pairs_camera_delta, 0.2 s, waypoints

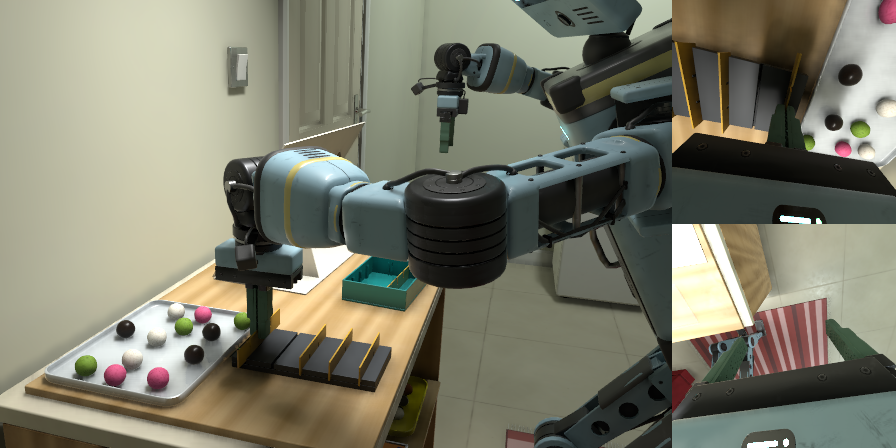R 275 -198 1508, -1 96 27, 27 -26 93, 110. L -107 146 855, -2 96 26, -96 -9 28, 1. Base. Camera 423, 2 -96 -27

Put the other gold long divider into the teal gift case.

R: position x=+0 y=+0 z=-1 rotation rx=-0.3 ry=-0.1 rz=+0.4 | L: position x=+15 y=-55 z=+5 rotation rx=+0.1 ry=+0.4 rz=+0.2 grip=-1
